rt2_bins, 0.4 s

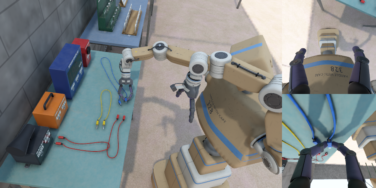R 453 -432 25, 10 52 -85, -98 19 0, 6, tips 0 -10 144, 0 12 146. L 283 -29 368, 0 0 -100, 0 -100 0, 126, tips 0 75 146, 0 -74 147. Base. Camera 670 490 1037, -23 -67 -71, -97 25 8

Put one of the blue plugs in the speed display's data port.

0 94 140 166 128 128 128 255 128 128 128 128 128 128 127 128 128 128 128 128 0 128 128 128 128 128 128 128 128 128
